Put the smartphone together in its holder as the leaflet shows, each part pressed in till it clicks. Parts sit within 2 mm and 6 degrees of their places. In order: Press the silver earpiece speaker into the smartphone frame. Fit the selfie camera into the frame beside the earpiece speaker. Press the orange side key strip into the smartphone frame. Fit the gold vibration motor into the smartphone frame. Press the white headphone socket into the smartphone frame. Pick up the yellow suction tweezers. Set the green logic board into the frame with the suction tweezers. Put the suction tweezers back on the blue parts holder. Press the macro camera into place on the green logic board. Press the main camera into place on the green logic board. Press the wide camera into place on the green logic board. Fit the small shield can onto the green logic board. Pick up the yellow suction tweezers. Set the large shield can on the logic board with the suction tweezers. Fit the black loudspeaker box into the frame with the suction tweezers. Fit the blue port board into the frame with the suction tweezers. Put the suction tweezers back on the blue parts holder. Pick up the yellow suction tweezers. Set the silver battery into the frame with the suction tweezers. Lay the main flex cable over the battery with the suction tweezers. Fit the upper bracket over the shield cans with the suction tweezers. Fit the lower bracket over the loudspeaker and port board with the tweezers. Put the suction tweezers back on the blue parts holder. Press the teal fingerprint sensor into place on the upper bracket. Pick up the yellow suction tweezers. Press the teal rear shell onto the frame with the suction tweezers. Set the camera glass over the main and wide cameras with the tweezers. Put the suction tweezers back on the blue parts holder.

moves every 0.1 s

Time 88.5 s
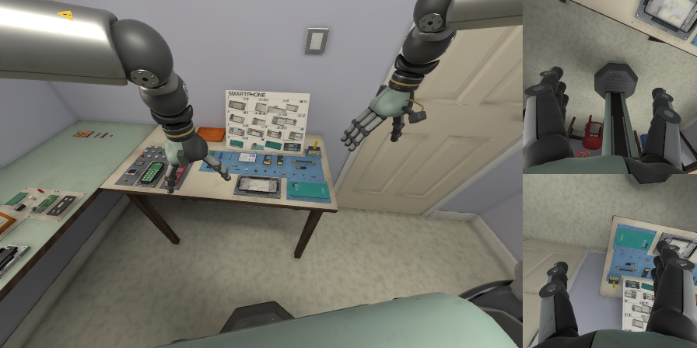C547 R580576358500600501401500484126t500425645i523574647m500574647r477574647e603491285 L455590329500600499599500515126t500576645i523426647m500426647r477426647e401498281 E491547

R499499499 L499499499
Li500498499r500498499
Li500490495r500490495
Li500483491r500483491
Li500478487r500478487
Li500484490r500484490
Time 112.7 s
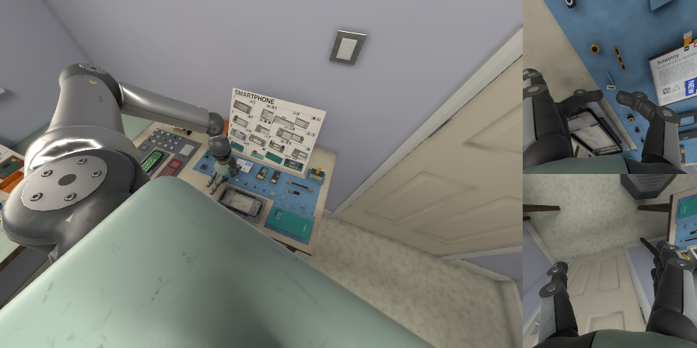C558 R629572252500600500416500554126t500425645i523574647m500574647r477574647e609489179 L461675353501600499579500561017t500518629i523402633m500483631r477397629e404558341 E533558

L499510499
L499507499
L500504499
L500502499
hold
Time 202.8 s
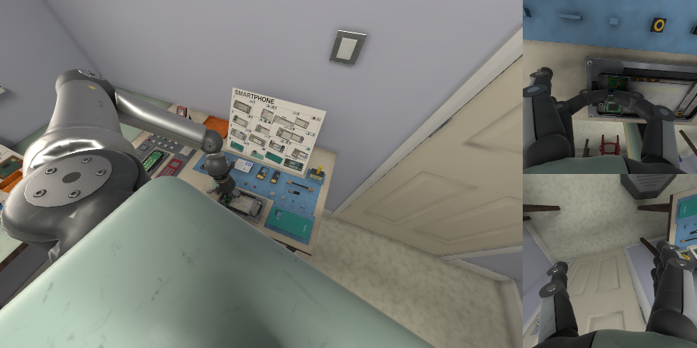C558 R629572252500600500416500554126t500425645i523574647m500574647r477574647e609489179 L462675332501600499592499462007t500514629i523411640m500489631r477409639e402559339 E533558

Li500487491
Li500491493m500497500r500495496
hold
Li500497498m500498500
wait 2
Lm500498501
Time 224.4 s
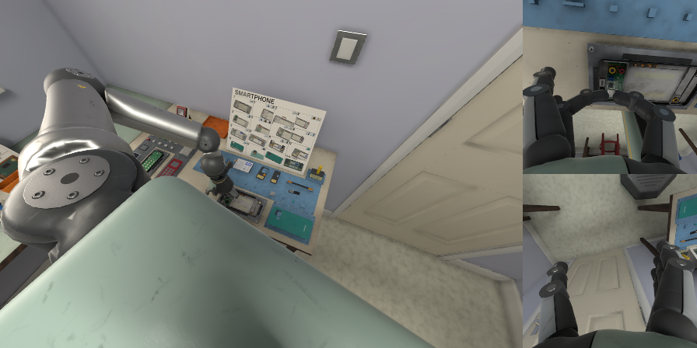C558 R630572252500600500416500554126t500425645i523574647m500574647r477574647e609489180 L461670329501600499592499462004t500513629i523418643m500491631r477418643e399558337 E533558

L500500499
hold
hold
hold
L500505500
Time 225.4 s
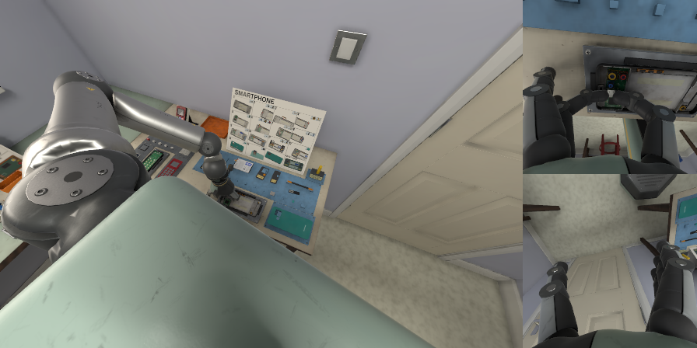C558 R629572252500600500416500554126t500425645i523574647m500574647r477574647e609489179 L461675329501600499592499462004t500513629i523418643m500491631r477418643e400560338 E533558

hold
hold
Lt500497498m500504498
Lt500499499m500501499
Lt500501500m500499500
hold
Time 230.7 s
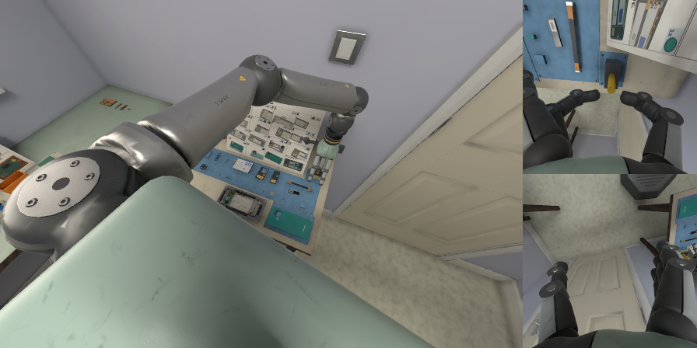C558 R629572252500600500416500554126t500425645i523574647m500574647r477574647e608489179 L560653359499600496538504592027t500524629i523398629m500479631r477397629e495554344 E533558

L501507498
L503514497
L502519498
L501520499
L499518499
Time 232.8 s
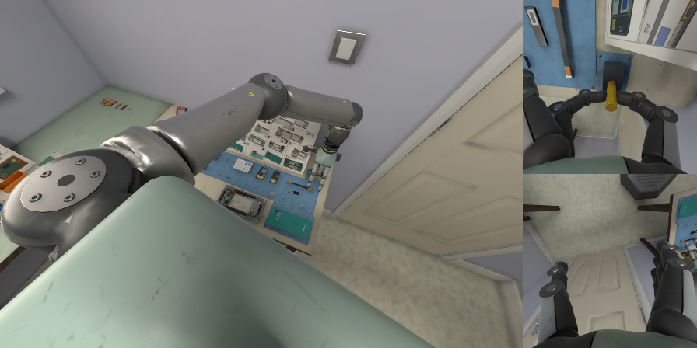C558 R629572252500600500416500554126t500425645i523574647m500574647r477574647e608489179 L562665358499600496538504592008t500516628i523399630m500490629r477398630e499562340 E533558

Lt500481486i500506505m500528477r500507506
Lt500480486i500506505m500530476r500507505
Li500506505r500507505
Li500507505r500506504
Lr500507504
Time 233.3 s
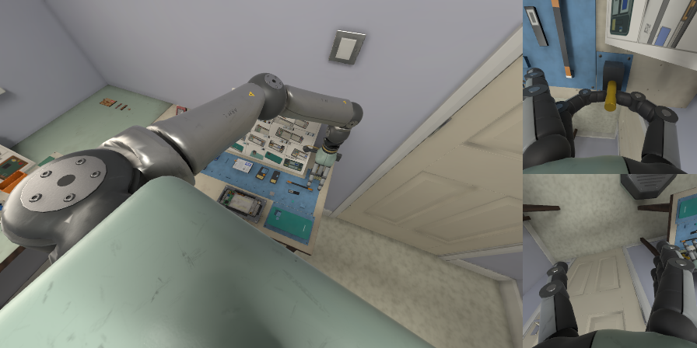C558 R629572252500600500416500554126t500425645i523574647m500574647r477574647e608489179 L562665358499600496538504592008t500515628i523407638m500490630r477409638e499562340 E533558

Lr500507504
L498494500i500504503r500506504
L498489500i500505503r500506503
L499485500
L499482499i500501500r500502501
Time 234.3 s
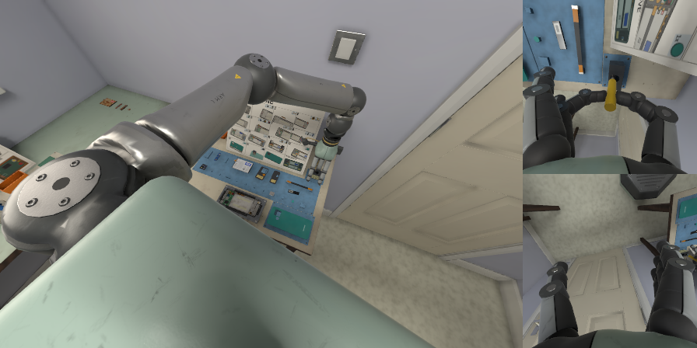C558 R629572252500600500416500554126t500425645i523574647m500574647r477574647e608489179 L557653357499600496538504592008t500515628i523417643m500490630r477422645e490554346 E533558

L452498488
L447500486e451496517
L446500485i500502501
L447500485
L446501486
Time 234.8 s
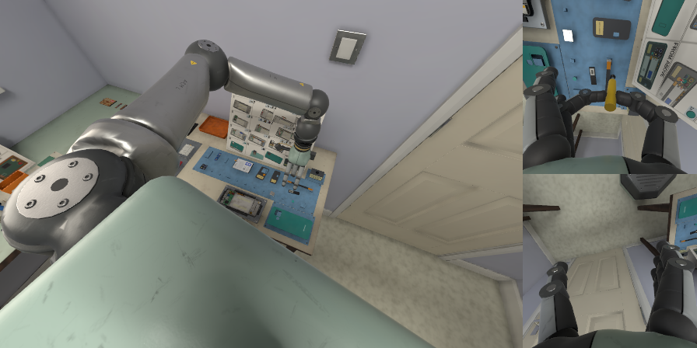C558 R629572252500600500416500554126t500425645i523574647m500574647r477574647e609489179 L530652350500600497539503592008t500515628i523420645m500490630r477422645e464552355 E533558

L445501486
L446500486
L446500486499500500500
L446501486
L445501486e450497491
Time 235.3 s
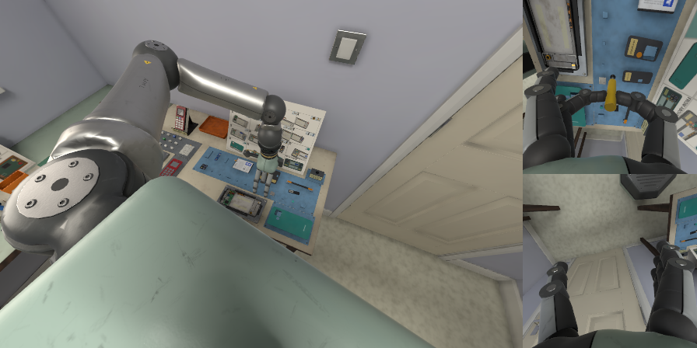C558 R629572252500600500416500554126t500425645i523574647m500574647r477574647e609489179 L501653342500600496539504592008t500515628i523421645m500490630r477422645e436553354 E533558

L446500485
L446500486
L447501486
L450502486
L455503488
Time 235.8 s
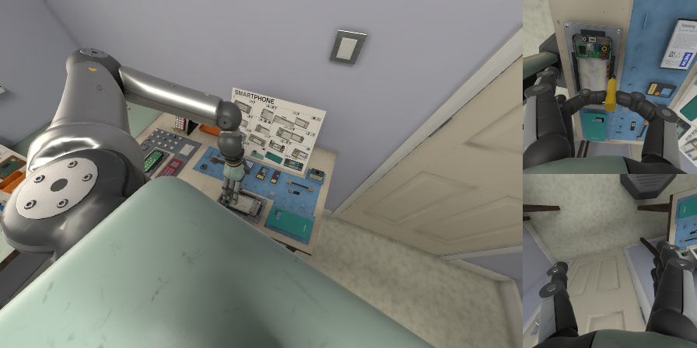C558 R629571252500600500416500554126t500425645i523574647m500574647r477574647e609489179 L473654334500600496539504592008t500515628i523421645m500490630r477422645e407552344 E533558

L465504491
L476504493
L488503496
hold
hold
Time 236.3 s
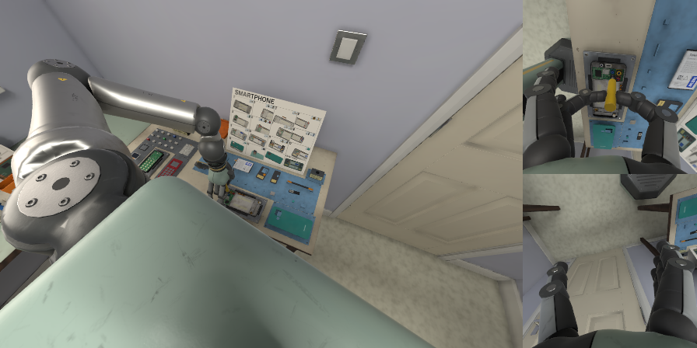C558 R630571252500600500416500554126t500425645i523574647m500574647r477574647e609489180 L462656331500600496539504592008t500515628i523421645m500490630r477422645e397553336 E533558

hold
hold
hold
L500499499
L501499499
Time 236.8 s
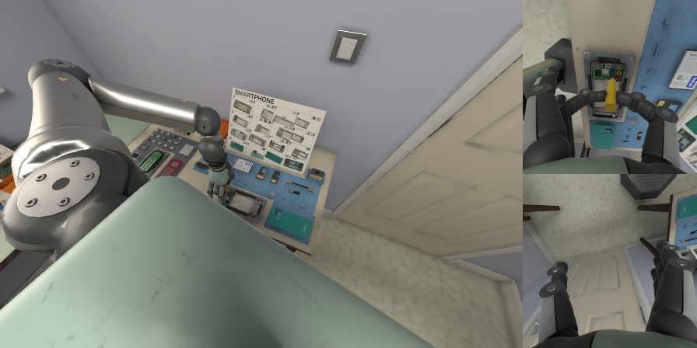C558 R629571252500600500416500554126t500425645i523574647m500574647r477574647e609489180 L462655331500600496539504592008t500515628i523421645m500490630r477422645e397553336 E533558

hold
hold
hold
L500505499499500501500
L500511499498500502500
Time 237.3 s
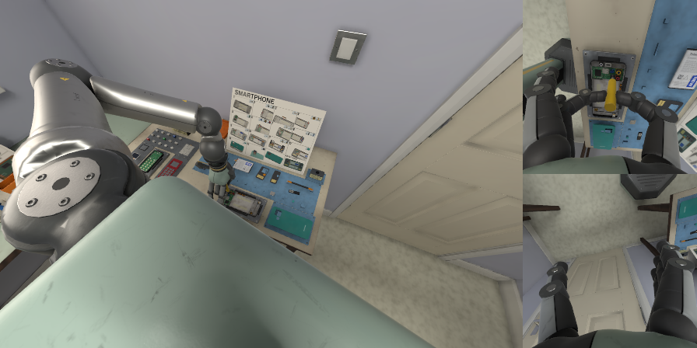C558 R629571252500600500416500554126t500425645i523574647m500574647r477574647e609489180 L463656331499600495539505592008t500515628i523421645m500490630r477422645e398554337 E533558

L500511500
L499509500
L498509499
L498509499
L498507499
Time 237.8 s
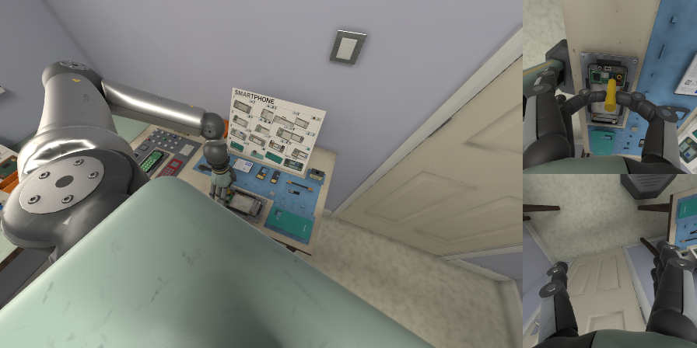C558 R629572252500600500416500554126t500425645i523574647m500574647r477574647e609489180 L463661332498600494539506592008t500515628i523421645m500489630r477422645e400555339 E533558

hold
hold
hold
Lt500481488m500530474
hold
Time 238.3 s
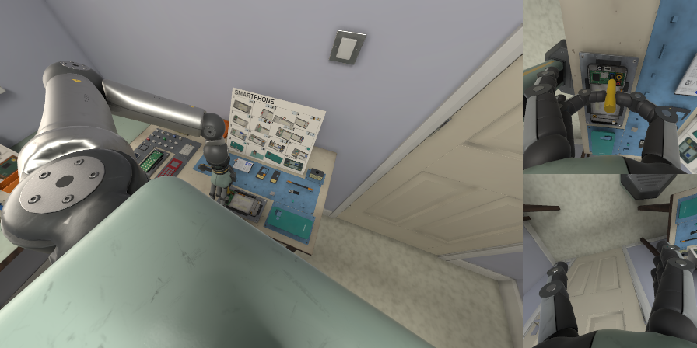C558 R629572252500600500416500554126t500425645i523574647m500574647r477574647e609489180 L463661332498600494539506592008t500515627i523421645m500489630r477422645e400555339 E533558

L497499498
L498492499
L500490502
L501491505t500480487m500530475e503493502
L502496507
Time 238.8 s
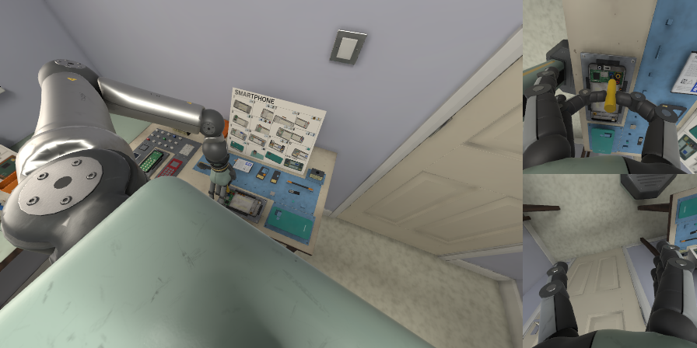C558 R629571252500600500416500554126t500425645i523574647m500574647r477574647e609489179 L463658332498600494539506592007t500515628i523421645m500490630r477422645e399554338 E533558

L502500507
L501503504
L500505502
L499508500
L498510499
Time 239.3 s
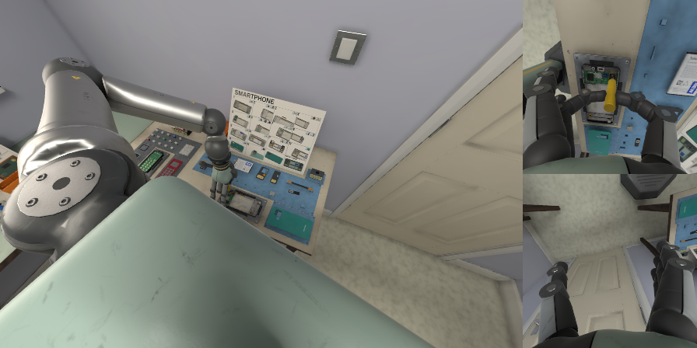C558 R629572252500600500416500554126t500425645i523574647m500574647r477574647e609489179 L463661335498600494539507592007t500515628i523421645m500489630r477422645e401554339 E533558

L498507499
hold
hold
hold
L498498499
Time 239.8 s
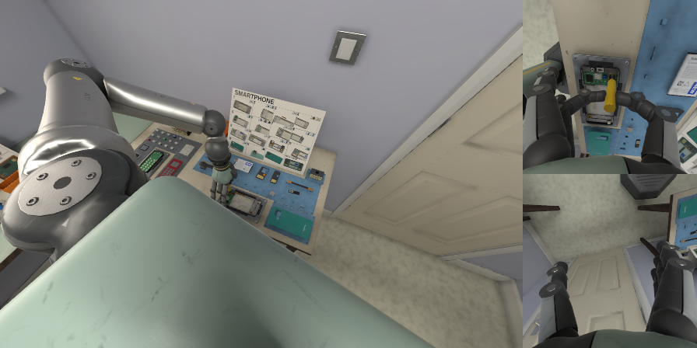C558 R629572252500600500416500554126t500425645i523574647m500574647r477574647e609489180 L463661336498600494539506592008t500515628i523421645m500489630r477422645e401554340 E533558

L499492499
L504490497
L508492495
L511497494
L511501495
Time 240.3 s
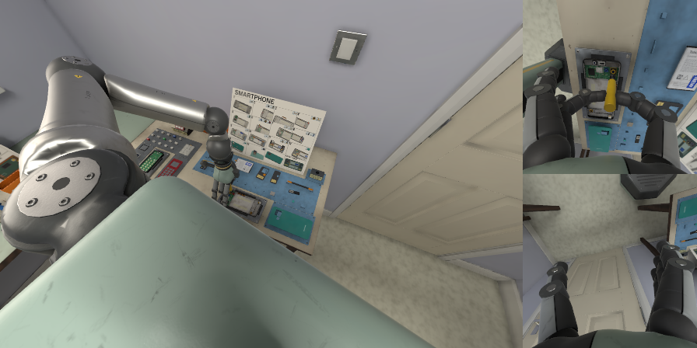C558 R629572252501600500416500554126t500425645i523574647m500574647r477574647e609489179 L465658334498600494539506592008t500515628i523421645m500489631r477422645e403554341 E533558

L507504497
L501506499
L498508499
L497509499
L498507499
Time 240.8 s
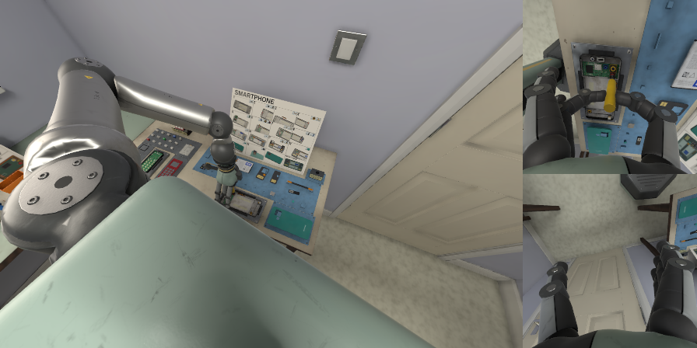C558 R629572252500600500416500554126t500425645i523574647m500574647r477574647e609489179 L468661333498600494539506592008t500515628i523421645m500489630r477422645e405555342 E533558

hold
hold
hold
L497500499
L496494498
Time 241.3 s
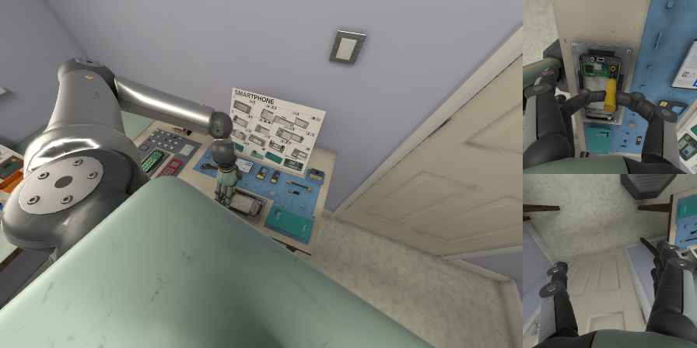C558 R629572252500600500416500554126t500425645i523574647m500574647r477574647e609489180 L467661333498600494539506592008t500515628i523421645m500489631r477422645e405555342 E533558

L493493494
L490493489
L488497487
L489500487
L493504492
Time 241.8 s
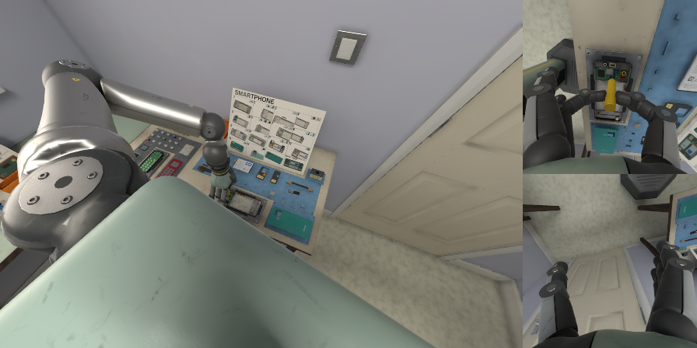C558 R629572252500600500416500554126t500425645i523574647m500574647r477574647e609489180 L463659328498600494539506592008t500515628i523421645m500489631r477422645e400555338 E533558

L497506497
L498509500
L498510500
L498506499
hold
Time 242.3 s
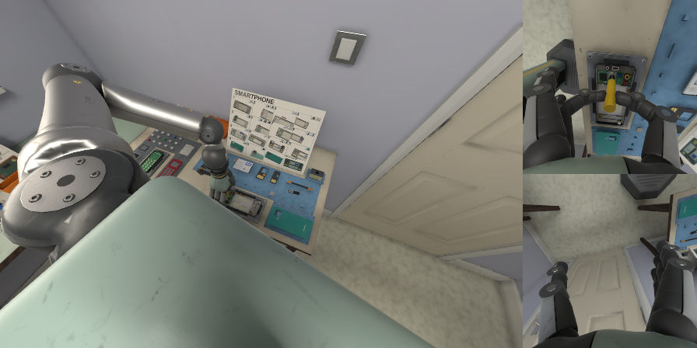C558 R629572252500600500416500554126t500425645i523574647m500574647r477574647e609489180 L462662328498600494539506592008t500515628i523421645m500489630r477422645e399556338 E533558

hold
hold
L498497499499500500500
L500489499
L511481501e508492507
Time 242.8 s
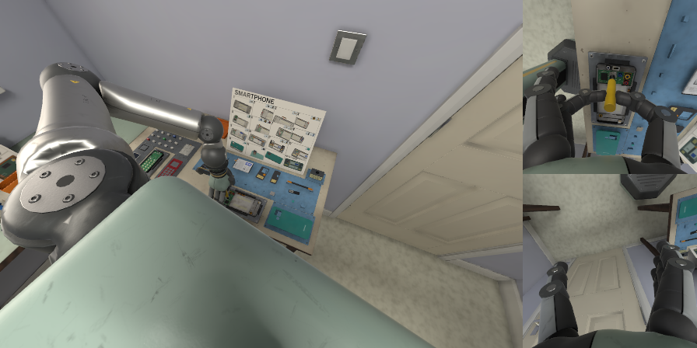C558 R629572252500600500416500554126t500425645i523574647m500574647r477574647e609489180 L462660328498600494539507592008t500515628i523421645m500489631r477422645e399555337 E533558

L524479502e523490517
L541486503
L554494504
L561497506
L561499506
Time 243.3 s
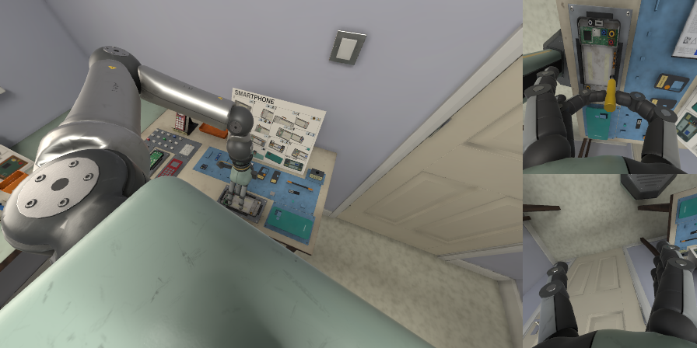C558 R629572252500600500416500554126t500425645i523574647m500574647r477574647e609489180 L484654331498600494539507592008t500515628i523421645m500489631r477422645e422553351 E533558

L558502505
L552504503e554501510
L539506502
L525507502
L512506501
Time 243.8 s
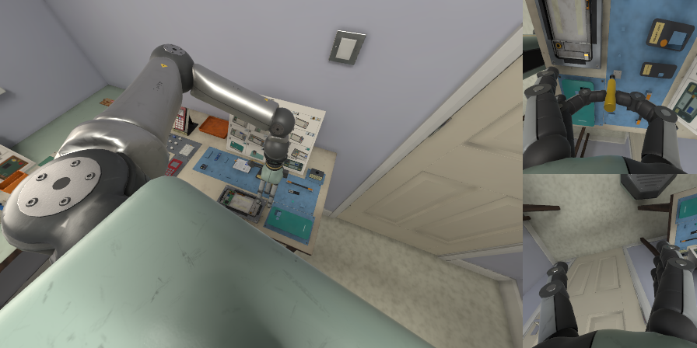C558 R629572252500600500416500554126t500425645i523574647m500574647r477574647e608489179 L509657333497600493539507592008t500515628i523421645m500489631r477422645e447555356 E533558

hold
hold
hold
hold
hold
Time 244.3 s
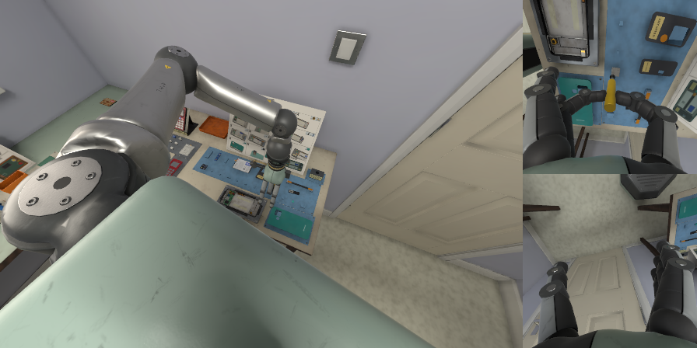C558 R629572252500600500416500554126t500425645i523574647m500574647r477574647e609489179 L510658333498600493539507592008t500515628i523421645m500489631r477422645e448555356 E533558

L499506501501500500500
L498512502
L498512501501500500500
L498509500
L498507500
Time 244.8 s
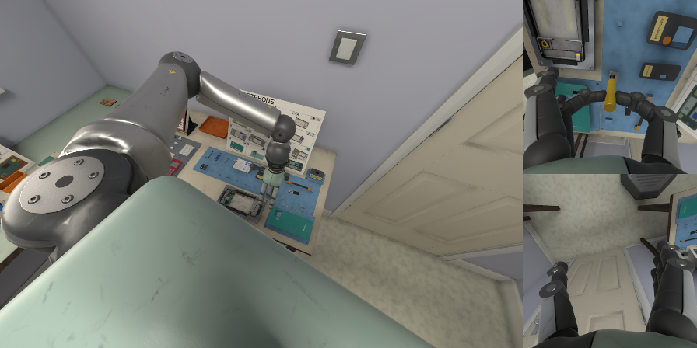C558 R629572252500600500416500554126t500425645i523574647m500574647r477574647e609489179 L509663334497600495539506592008t500515628i523421645m500489631r477422645e449558355 E533558

L498506499
hold
hold
hold
hold
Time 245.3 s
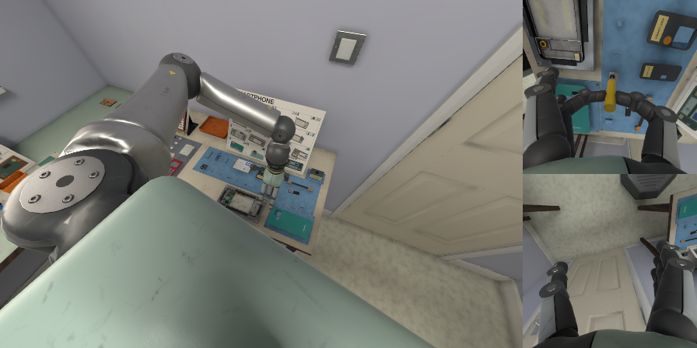C558 R629572252500600500416500554126t500425645i523574647m500574647r477574647e609489180 L509663334498600495539505592008t500515628i523421645m500489630r477422645e449559356 E533558

L498496500
L497489499
L492482498
L482479495
L468483492
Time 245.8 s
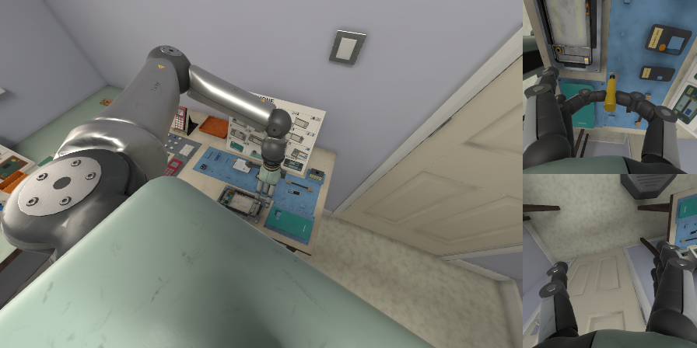C558 R629572252500600500416500554126t500425645i523574647m500574647r477574647e608489179 L504656333498600495539505592008t500515628i523421645m500489631r477422645e444555355 E533558

L456490490
L450495490
L447498489
L448500488e448498483
L448501488e449498478
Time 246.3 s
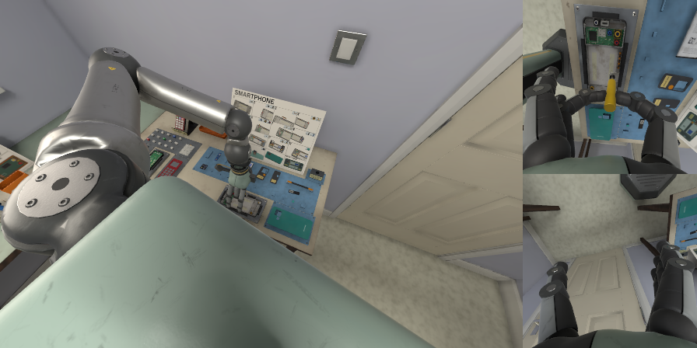C558 R629572252500600500416500554126t500425645i523574647m500574647r477574647e609489179 L480654327498600495539505592008t500515628i523421645m500489631r477422645e418553349 E533558

L452505489e452502475
L458510490e459502476
L469512493e472503481
L481510496
L491506498
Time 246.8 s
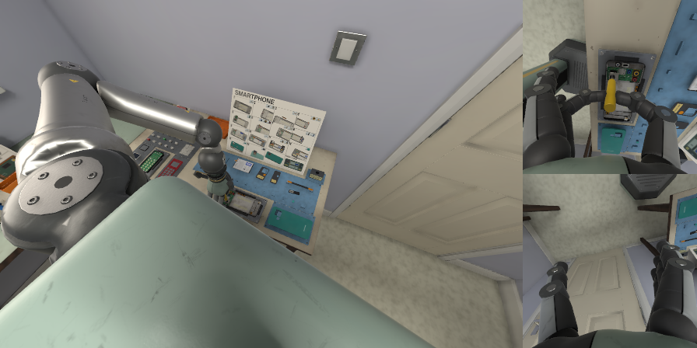C558 R630572252500600500416500554126t500425645i523574647m500574647r477574647e610489180 L461660323498600495539506592008t500515629i523421645m500489631r477422645e399555338 E533558

hold
hold
hold
L500500499
L500501499
L500503499
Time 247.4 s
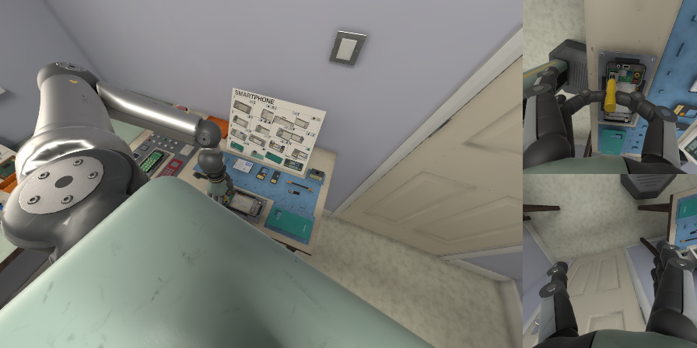C558 R629572252500600500416500554126t500425645i523574647m500574647r477574647e609489180 L461660323498600495539506592008t500515629i523421645m500489631r477422645e398555337 E533558

L499504499
L499504499
L499503499
hold
hold
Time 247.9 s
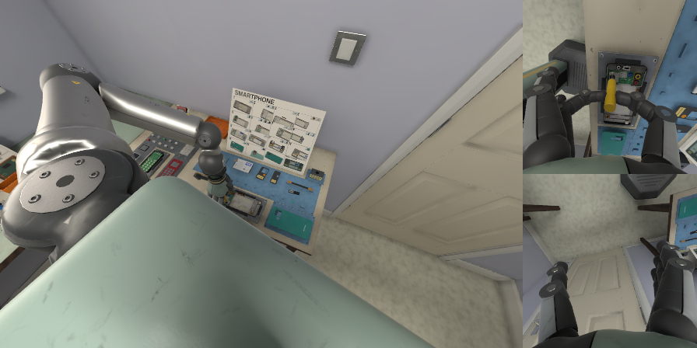C558 R629572252500600500416500554126t500425645i523574647m500574647r477574647e609489180 L461662323498600495539505592008t500515628i523421645m500489631r477422645e398556338 E533558

L501502503493500502500
L502503507487500505500
L503503509484500507500
L504503509484500507500
L503503507485500506500
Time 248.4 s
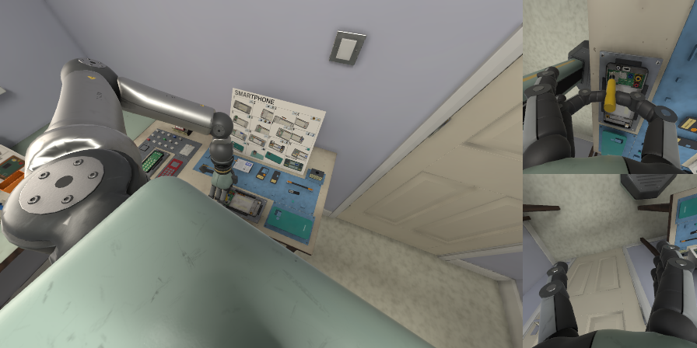C558 R629572252500600500416500554126t500425645i523574647m500574647r477574647e609489180 L462662326490596474537528588008t500515628i523421645m500489630r477422645e407556344 E533558

L502503505488500505500
L500503502494500503500
L499503499
L498505498
L497507498500500500500
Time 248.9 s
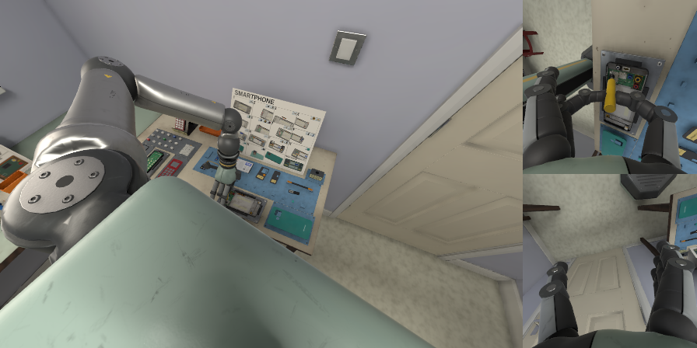C558 R629572252500600500416500554126t500425645i523574647m500574647r477574647e609489179 L462662327485592464536539585008t500515628i523421645m500489630r477422645e413557346 E533558

L497507498
hold
hold
hold
L496508497
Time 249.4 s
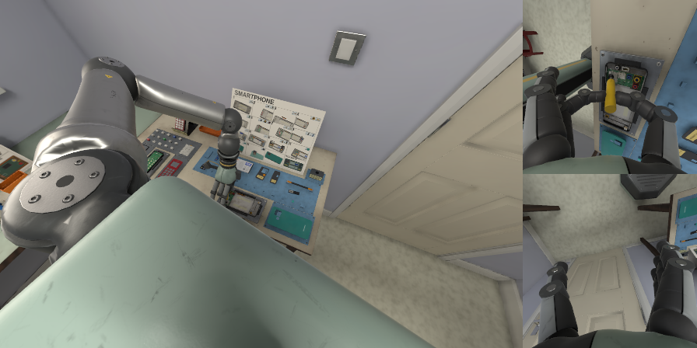C558 R629572252500600500416500554126t500425645i523574647m500574647r477574647e609490180 L462663328485592464536539585008t500515628i523421645m500489630r477422645e413557347 E533558

L496510497
hold
hold
hold
L497505498
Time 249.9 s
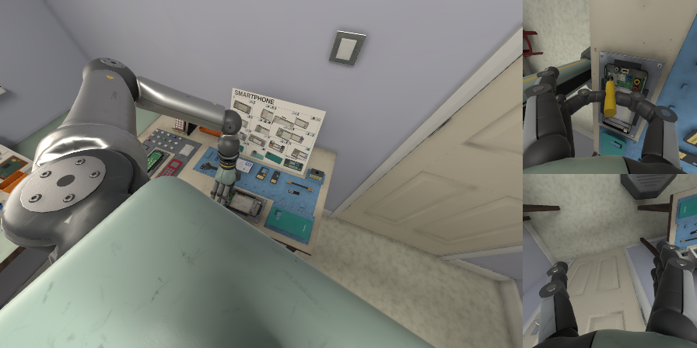C558 R629572252500600500416500554126t500425645i523574647m500574647r477574647e609489180 L462664328485592464536539585008t500514627i523421645m500488630r477422645e413557347 E533558

L497503498
L498497498
L500489498
L507480500500499500500
L516476501502496501500e507488504
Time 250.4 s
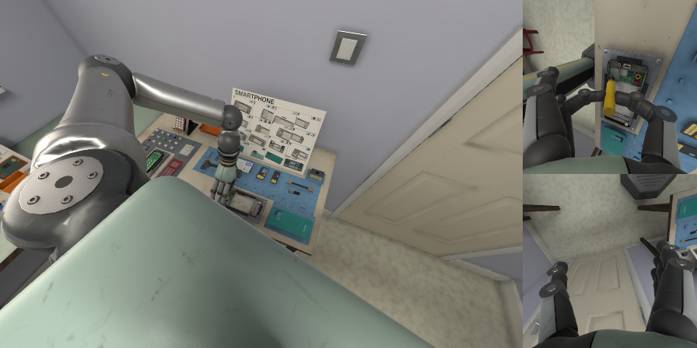C558 R629572252500600500416500554126t500425645i523574647m500574647r477574647e609489179 L463659327486592463535539585008t500514628i523421645m500489631r477422645e412556346 E533558

L527481502505488503500e516490508
L535488503507481504500m500531472
L539494503508476505500
L540498504509474505500
L539500504509473504500
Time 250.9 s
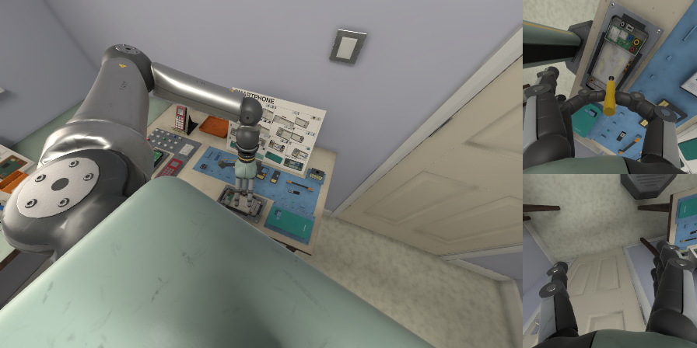C558 R629571252500600500416500554126t500425645i523574647m500574647r477574647e609489179 L483653330490596472495527596008t500514628i523421645m500489631r477422645e424553351 E533558

L539499503509473503500
L539499503509473502500
L540499504508472501500
L539499504507472501500e531500505
L539500504507472501500
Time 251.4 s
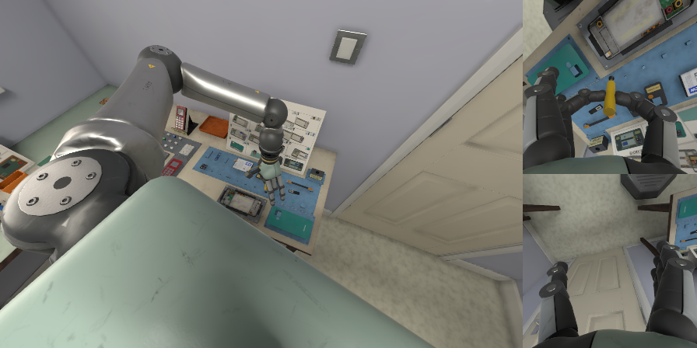C558 R629571252501600500416500554126t500425645i523574647m500574647r477574647e609489179 L505653333497599484446512583008t500514628i523421645m500489631r477422645e440555355 E533558

L538500503507473500500
L538500503507472499500
L537499504506473498500
L535500503505475498500
L533504503504480498500
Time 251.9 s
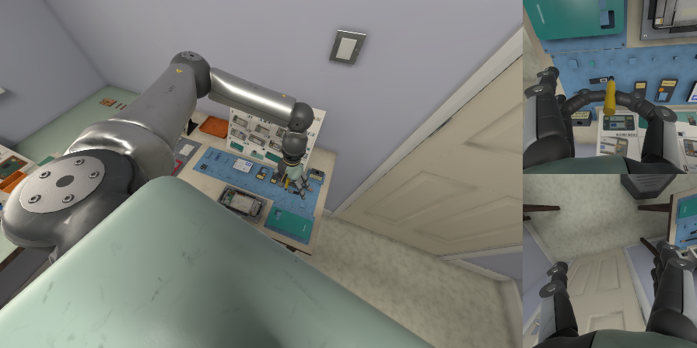C558 R629572252500600500416500554126t500425645i523574647m500574647r477574647e609489179 L526654336503600495413505549008t500514628i523421645m500489631r477422645e456558355 E533558

L531508503503485499500
L525510503502491499500
L517510502501496499500
L508507501
L502502500
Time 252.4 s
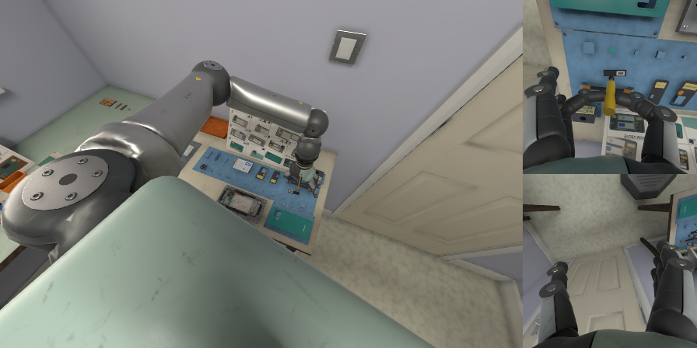C558 R629572252500600500416500554126t500425645i523574647m500574647r477574647e608489179 L536659337504600497408505538008t500514628i523421645m500489631r477422645e466562354 E533558

hold
hold
hold
hold
L498509500
L497517500501500501500e505506498
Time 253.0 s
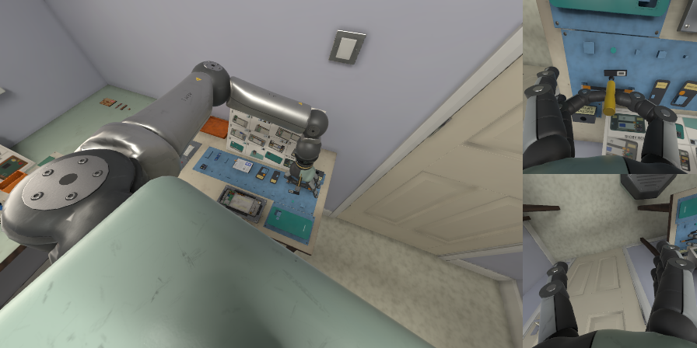C558 R629572252500600500416500554126t500425645i523574647m500574647r477574647e609489179 L536660337505600497408505538008t500514628i523421645m500489631r477422645e467563354 E533558

L497516500
L499509501
L498507500
L498505500
L498504500
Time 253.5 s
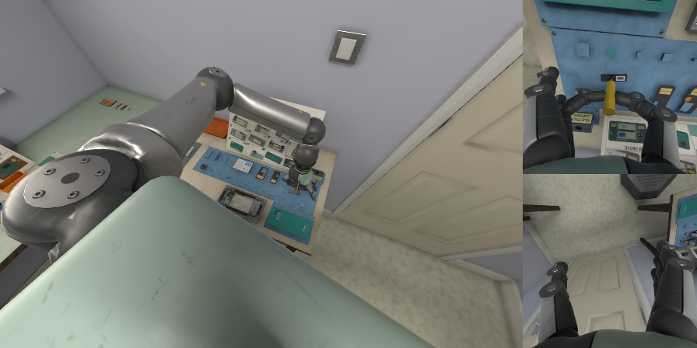C558 R629572252500600500416500554126t500425645i523574647m500574647r477574647e609489179 L536666337504600498408504538008t500514628i523421645m500489631r477422645e468565353 E533558

hold
hold
hold
L498496499
L497488499
